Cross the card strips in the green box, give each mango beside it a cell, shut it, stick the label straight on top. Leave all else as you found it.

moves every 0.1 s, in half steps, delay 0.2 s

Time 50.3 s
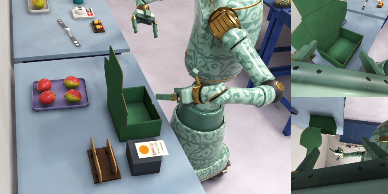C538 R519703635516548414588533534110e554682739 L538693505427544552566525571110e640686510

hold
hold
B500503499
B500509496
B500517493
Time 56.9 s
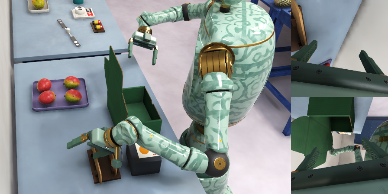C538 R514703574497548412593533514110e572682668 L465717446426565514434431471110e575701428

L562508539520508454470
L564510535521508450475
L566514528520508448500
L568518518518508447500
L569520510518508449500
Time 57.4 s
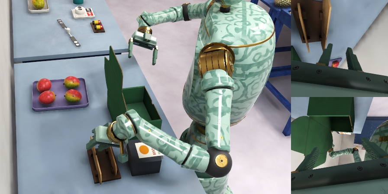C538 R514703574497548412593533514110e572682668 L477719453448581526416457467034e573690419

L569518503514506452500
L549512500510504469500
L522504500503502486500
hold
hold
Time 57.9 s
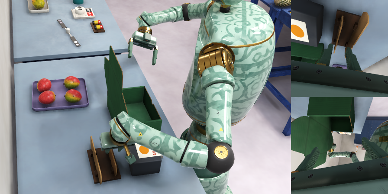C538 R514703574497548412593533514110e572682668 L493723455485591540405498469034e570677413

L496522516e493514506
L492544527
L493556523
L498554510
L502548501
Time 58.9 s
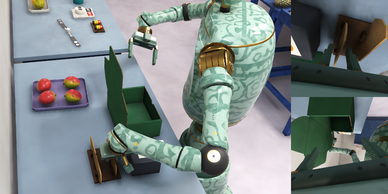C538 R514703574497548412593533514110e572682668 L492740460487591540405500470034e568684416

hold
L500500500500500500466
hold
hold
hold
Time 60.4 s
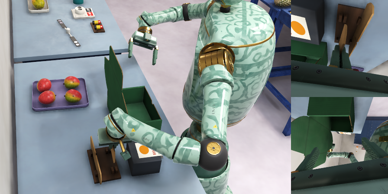C538 R515703574497548412593533514110e572682668 L491722460492591541402500481003e564674412

L475498499500558500500e436510520
L472498500500560500500e433538534
L470498501500562500500
L470498501499562502500
L470498501499562502500
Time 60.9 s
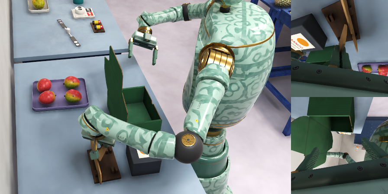C538 R514703574497548412593533514110e572682668 L484722460515590540406500533003e547672415

L470498499500560500500
L469498497500560500500
L469500497499562502500e439488541
L469500497499562502500e442476538
L470498495499560502500e446472535
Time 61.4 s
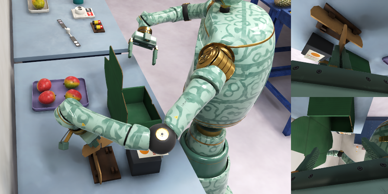C538 R514703574497548412593533514110e572682668 L476722459534590527438500579003e529678428

L480498497500540500500e465482525
L492498499500516500500
hold
L502498501499500502500
hold
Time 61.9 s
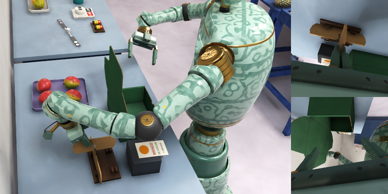C538 R514703574497548412593533514110e572682668 L470722459540590513469500595003e519673435

hold
L505506498
L508516495e507502494
L506538496e504510500
L503556499
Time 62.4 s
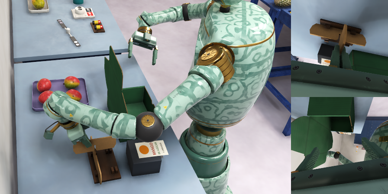C538 R514703574497548412593533514110e572682668 L471723459540591513469500595003e519673435

L502560501
L502554501
L501544498
L502536501500500500500
L500524500
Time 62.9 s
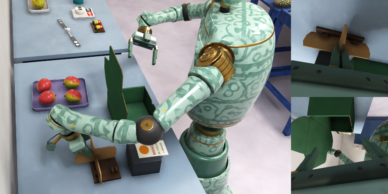C538 R514703574497548412593533514110e572682668 L471736458540591513469500595003e520679437

L500516500500500500523
L500508500
L502502501
hold
hold
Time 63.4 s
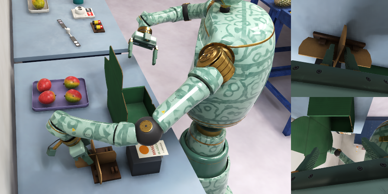C538 R514703574497548412593533514110e572682668 L471742458540591513469500595026e520682439

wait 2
L500464500
L501434498500496500500
L505442498497478501500
L510470497497460501500
L512490496497448501500
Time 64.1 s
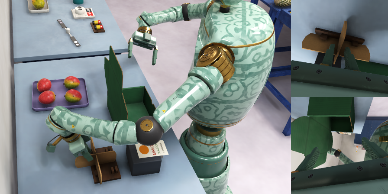C538 R514703574497548412593533514110e572682668 L471735458540591513468500595026e520678437

L512496496497442501500
L512498496497440501500
L512500496497440501503
L511500494497440503500
L511500494497440503500
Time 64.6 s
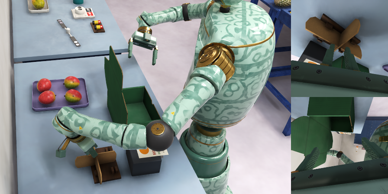C538 R514703574497548412593533514110e572682668 L474731457530592527430502571026e528674427

L512498492497440503500
L510498491497440501500
L510500491497440501500
L510500491497440503500
L510500491497442503500
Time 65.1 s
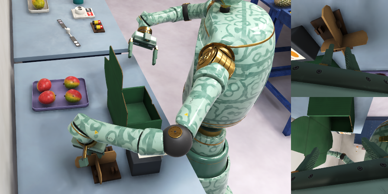C538 R514703574497548412593533514110e572682668 L477731456510593535403502523029e540668417

L510504491499446504500
L507522492499458502500
L506538496499472502500
L503542499
L502538501500496500471
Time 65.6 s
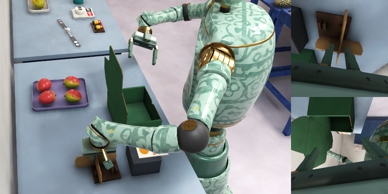C538 R515703574497548412593533514110e572682668 L479733453491594533403500474029e548657412

L500522500
hold
hold
hold
hold
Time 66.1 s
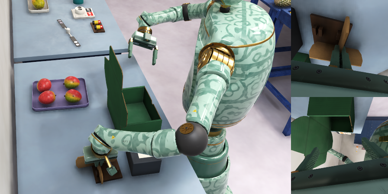C538 R514703574497548412593533514110e572682668 L479741453489594533405500468003e548660412

R491516539521496519500 L500476500
R482530581540494535500 L500450500
R477536603551490541500 L500422500
R479536603553488540500 L502408501
R477536603555486536500 L500398500
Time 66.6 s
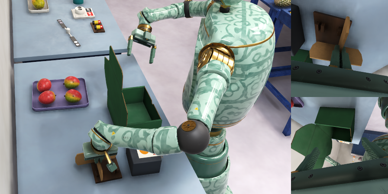C538 R512707585490562422587544524110e574679671 L479734453489594532405500469003e548657412

R477534603555484534500 L500400500
R477534605557480531500 L500434500
R479532605558478527500 L502476501
R479532605560478523500 L500498500
R479530605559478519500
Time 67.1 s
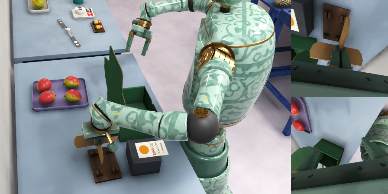C538 R506717612476587457565547560110e579671675 L479713453489594532405500469003e551645410

R479528605561476515500
R479528603560476512500
R482524592555480508500
R487518577545484505500
R493510545527490502500
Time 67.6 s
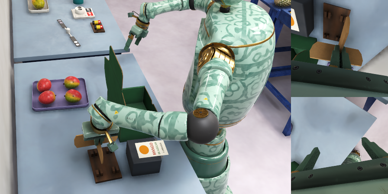C538 R501724639467594500543515589110e580669676 L479713453489594533405500469003e551645410

R498504516
hold
R501500498502500501500
hold
R501500498500500500500
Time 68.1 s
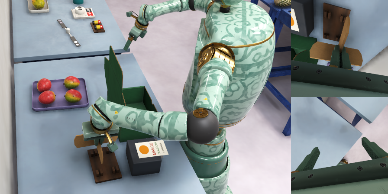C538 R499726647465593514538500593110e580670676 L479713453489594533405500469003e551645410

hold
B500497506
B500493515
B501488527
B502483538
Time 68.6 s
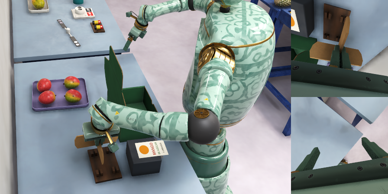C538 R498726646465593514537500593110e580670676 L480713452489594532405500468003e552646410

B502478548
B503474557
B503471565
B504468572
B504466576
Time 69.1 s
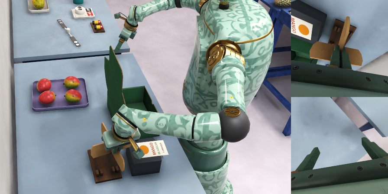C538 R483726639463593508521500598110e561670681 L497713445484594530412500452003e573645414

B505464579
B505464581
B505464582
R500500500 B505464580
B504465577
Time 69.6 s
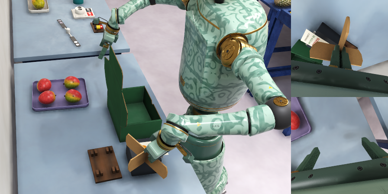C538 R460726620463593497492500600110e524670683 L529713438476594524429500430003e609645429

B504468572
B503471565
B503474558
B502478549
B502482539
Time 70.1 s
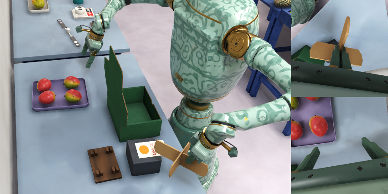C538 R445726598465593488466500594110e489670674 L559713440470594517450500413003e639645453

B501487528
B501493517
hold
hold
hold
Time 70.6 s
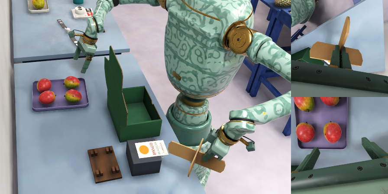C538 R440726587466593484456500590110e473670667 L571713443469594514460500408003e651645467

hold
L466496545499518497500
L430494587497536497500
L413492608497544497500
L414488611499542497500
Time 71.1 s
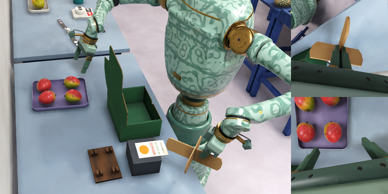C538 R441726587466593484456500590110e473670667 L567713448471594516452500412003e650648467

L417488609500540500500
L419490610500538500500
L419496610500536500500
L418500612502534501500
L419506610504534501500
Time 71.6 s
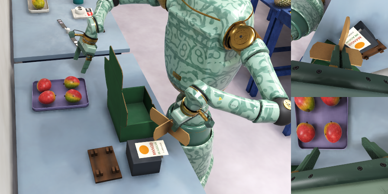C538 R440726587466593484456500590110e473670667 L545710477480595523424500435003e630671462

L419512608504532501500
L420518602502530501500
L425522595501528503500e393538538
L436524582503524503500e412538543
L451524567503518503500
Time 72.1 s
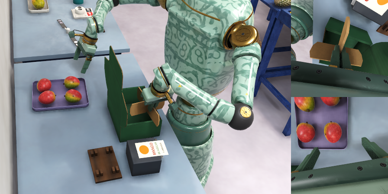C538 R440726587466593484456500590110e473670667 L524713505488595530408501461003e598682464

L470516538502510501500
hold
hold
hold
hold
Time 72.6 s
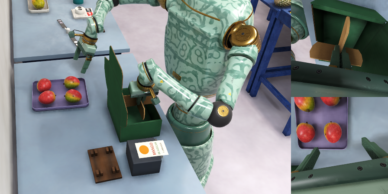C538 R440726587466593484456500590110e473670667 L514717517491594532404500471003e583687472

L485506516502496501500
L472516528502494501500
L479544522
L493570508
L502580501e522552532
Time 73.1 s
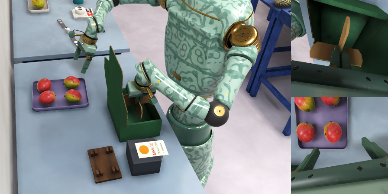C538 R440726587466593484456500590110e473670667 L511720520490594533405501469003e581689474

L503572499
L502560501
L502548501
L502534501
L502522501498500499523
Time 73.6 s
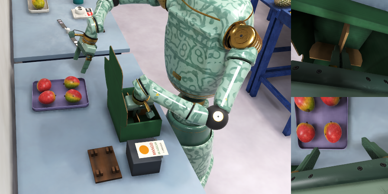C538 R440726587466593484456500590110e473670667 L511738520490594533405500469003e584699481

hold
L500502500
hold
hold
hold
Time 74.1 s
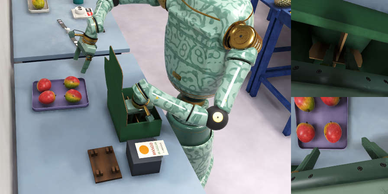C538 R440726587466593484456500590110e473670667 L511743520490594532405500469026e585701483

hold
hold
L502498501
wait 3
R499500497500498500487 L503464499
R497500492500498500474 L504428495
R497498492500498500500 L512408485499500502500
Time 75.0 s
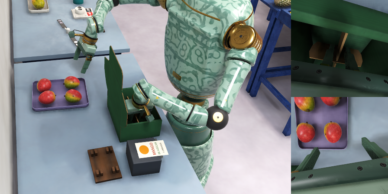C538 R440726587466593484456500590110e473670667 L511742520490594532405501469026e585701483

R497500492 L525410475e508454456
L546420458e534454451
L565432442503502499500e559454448
L576444426e577452450
L575452417501504498500e581452456
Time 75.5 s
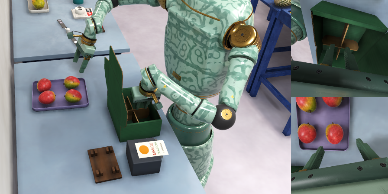C538 R439727585467593483455500589084e472671665 L518720513489594532405499469026e587691472

L570456409e581452463
L565458405e578452470
R500498500 L561456404501502498500e573452477
L557454404500504500500
L548454414
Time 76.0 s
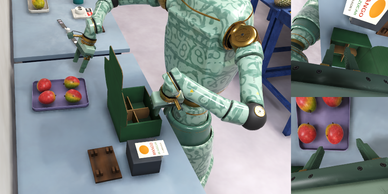C538 R439727585467593483455500589084e472671665 L536708491490594533404500471026e608678462

L536458428
L520474459
L508490484
hold
L500500500
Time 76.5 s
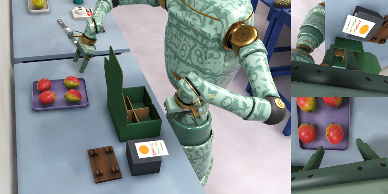C538 R439726585466593483455500589084e472671665 L545699474490594533404499472026e620668459

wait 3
L500500500
hold
hold
R489514483500470500497
R478532468500446500500
R474554468498458499500
R477566476
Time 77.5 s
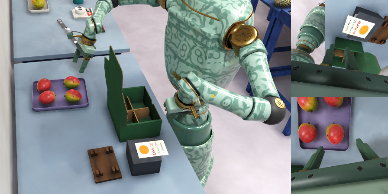C538 R439727584468593481448500586081e472671665 L545699473490594533404500472026e620668459

R481566482499496502500
R484556485499500502496
R489540489
R494526493500500500497
R497514497
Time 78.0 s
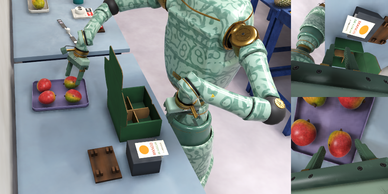C538 R433743578472593475433500574077e473679658 L545699473490594533404500472026e620668459

R499506497500500500497
hold
R500500500500500500497
hold
R500498500500500500497
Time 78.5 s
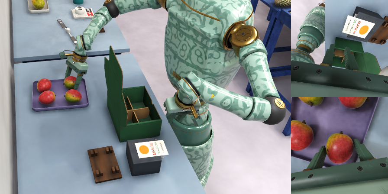C538 R432747576472593475433500574071e473681656 L545699473490594533404500472026e620668459

hold
R500498500499500502497
hold
R501498503500500500497
R501498503500500500497
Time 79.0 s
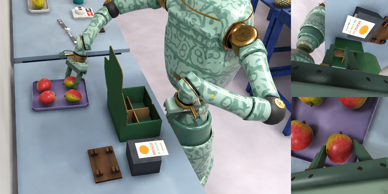C538 R431747576472593475433500574065e473681656 L545699473490594533404500472026e620668459

R500492500500500500497
R500466500500500500497
R502432501500500500497
R502404501500500500497
R504390501500500500497
